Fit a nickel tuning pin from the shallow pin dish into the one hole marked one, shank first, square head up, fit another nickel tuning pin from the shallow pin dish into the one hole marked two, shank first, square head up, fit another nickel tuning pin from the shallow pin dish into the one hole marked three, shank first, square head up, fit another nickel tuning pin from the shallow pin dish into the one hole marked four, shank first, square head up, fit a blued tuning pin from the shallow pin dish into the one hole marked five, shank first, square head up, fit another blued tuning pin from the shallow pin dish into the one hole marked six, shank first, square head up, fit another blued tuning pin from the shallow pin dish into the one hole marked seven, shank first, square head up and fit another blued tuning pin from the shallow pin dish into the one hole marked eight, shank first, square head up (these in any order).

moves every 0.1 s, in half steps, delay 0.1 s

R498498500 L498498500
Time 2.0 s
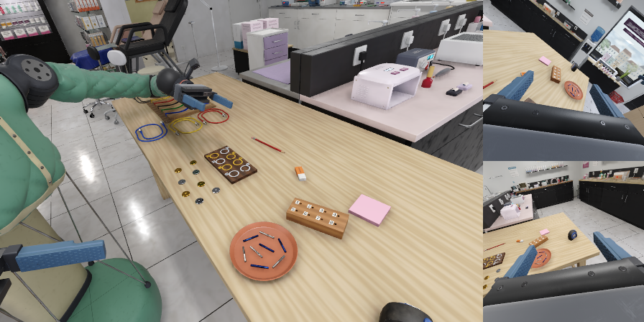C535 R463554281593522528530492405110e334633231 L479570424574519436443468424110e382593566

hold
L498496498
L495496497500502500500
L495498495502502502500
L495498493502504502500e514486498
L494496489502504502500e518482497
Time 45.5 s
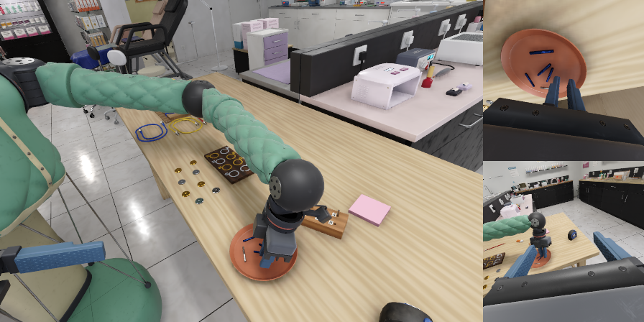C535 R463554281593522528530492405110e334633231 L502623334471596500501500400016e461570447

L511494517498438502500e498516529
L511496517498436502500e497518531
L511498517498438502500
L511498517498436500500
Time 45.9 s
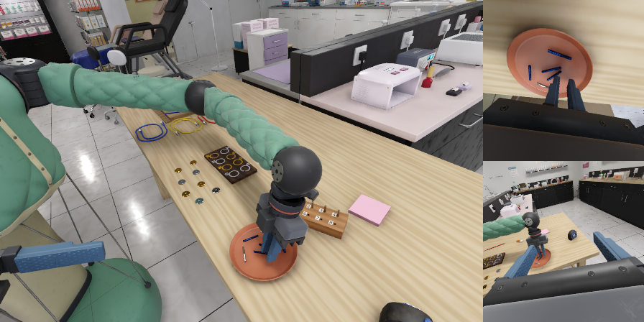C535 R463554281593522528530492405110e334633230 L504623337473595487545500411016e460573455

L511498517498436500500
L511496517498436502500
L511496517498436502500e495510531
L511498517498436500500e495508531
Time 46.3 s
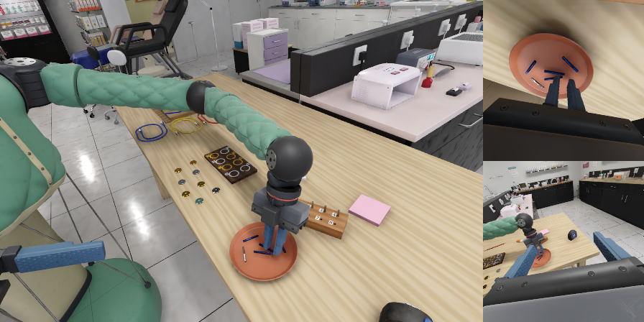C535 R463554281593522528530492405110e334633230 L507623340481595475580500440016e459576465

L511496517498436500500e494506529
L509498519498436500500
L511496519498436500500
L511498517498438500500
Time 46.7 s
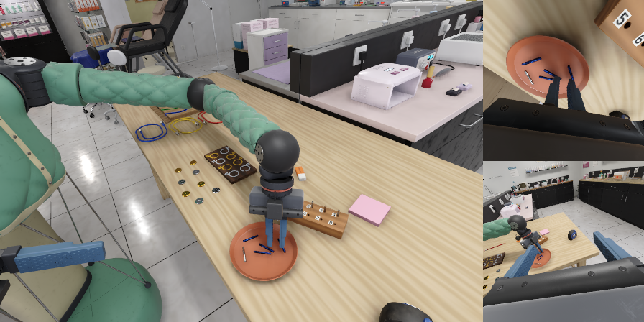C535 R463554281593522528530492405110e334633231 L510623343497594467599500489016e457577476

L510496513498442500500
L508496513498452500500
L506496511498466500500e500500502
L503496508500478500500
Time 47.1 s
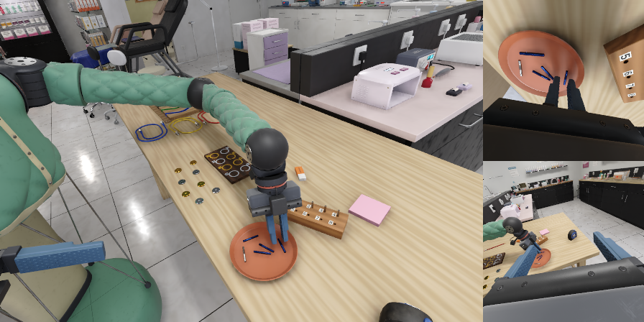C535 R463554281593522528530492405110e334633231 L512623345507594467598500522016e456578479

L499496504
L496498503500496500500
L498498502
hold
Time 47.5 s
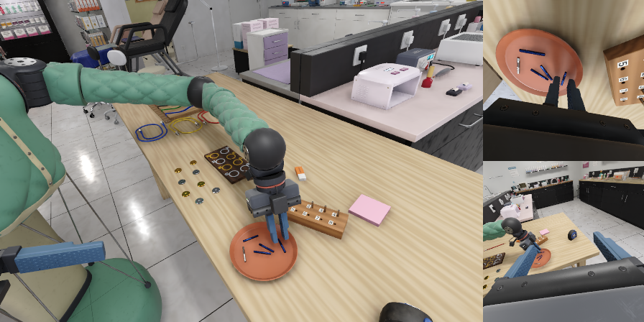C535 R463554281593522528530492405110e334633230 L512623346510594468596500529016e456577480

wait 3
L498498502
L498504500500502498500
L500506500
L500508500
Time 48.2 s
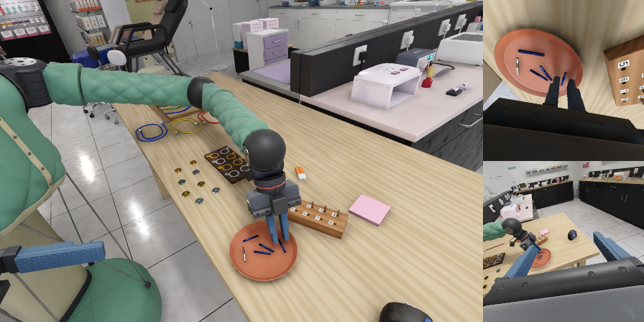C535 R463554281593522528530492405110e334633230 L512624346510594468596500528016e456577480

L498506500
L496508501
L498506502
hold
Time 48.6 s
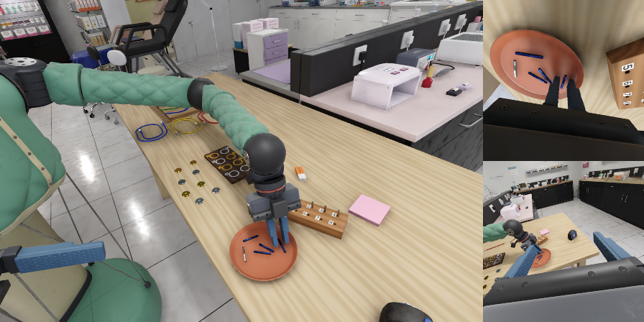C535 R463554281593522528530492405110e334633230 L512626346510594468596499528016e456578480

hold
L498498502500500500484
hold
hold
hold
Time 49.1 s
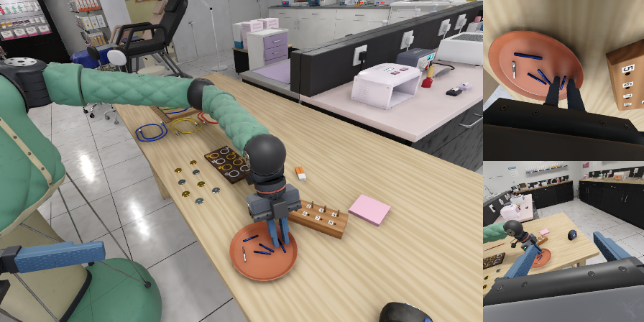C535 R463554281593522528530492405110e334633230 L512626346510594468596500528006e456579480

hold
hold
L498486502
L498472502
L502454502504504501500
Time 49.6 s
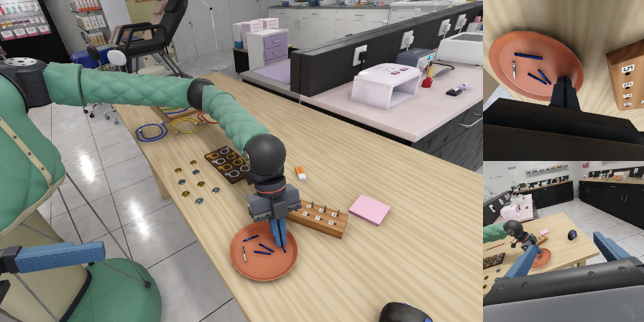C535 R463554281593522528530492405110e334633230 L512626346510594468596500528004e456578480

L507442503511508504500
L515436504523516505500
L524442508535524507500
L530456508546530507500e523426399
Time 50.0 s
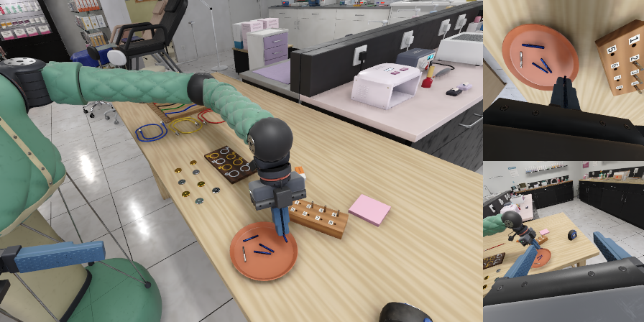C535 R463554281593522528530492405110e334633230 L514615346506597475598500522004e459571475

L536470511551532504500e520424383
L536484511555534502500
L536490513556536497500
L536496513556534493500
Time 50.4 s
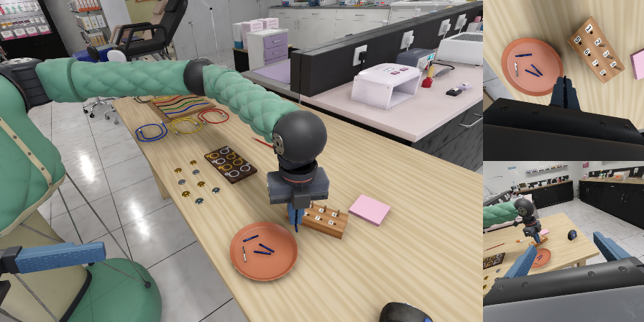C535 R463554281593522528530492405110e334633230 L521609348500600509600500499004e463555455

L538496512555536489500
L538496512554536485500
L536496511552534484500e485472407
L538496510551536480500e485474415
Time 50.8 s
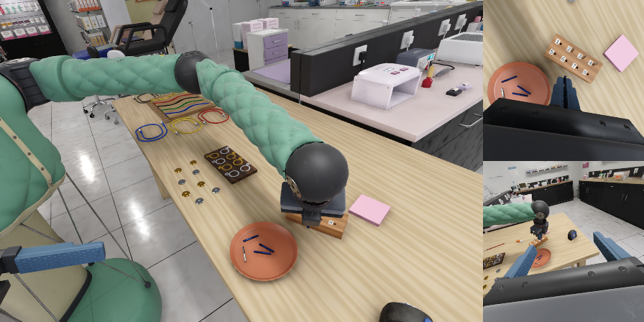C535 R463554281593522528530492405110e334633230 L530609350515586549596500471004e462545432

L538494510549536476500
L538496512549536474500
L538496510546536473500
L534500509542534471500
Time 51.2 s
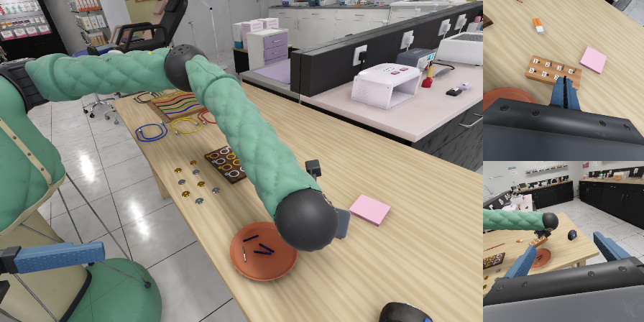C535 R463554281593522528530492405110e335633230 L538609351538564567587500451004e460540424

L530502508534528472500
L521508507523520480500
L511514504514512488500
L503516504e494522473
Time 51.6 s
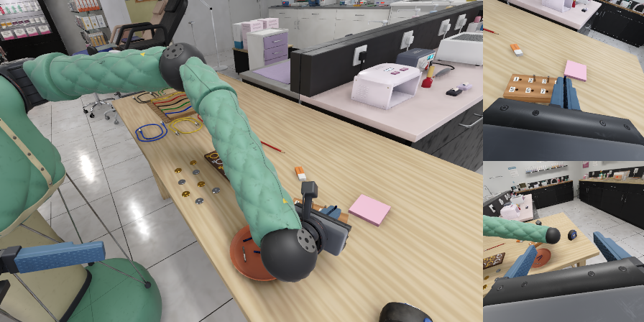C535 R463554281593522528530492405110e335633230 L544610352561538570575500434004e459539420

L498514502502502498500
L498506502
hold
hold
